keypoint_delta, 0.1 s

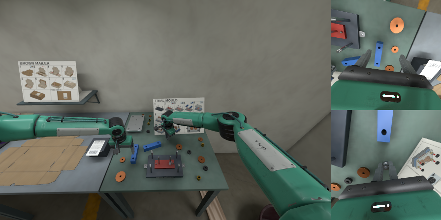R 20 671 555, 1 100 0, -59 0 81, 17. L -236 583 376, 0 100 0, -100 0 -2, 84. Base. Camera 717, 0 59 81, 100 0 0

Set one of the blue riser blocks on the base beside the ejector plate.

R494457481490501513510501485 L513534535539501501463500500 B500500500
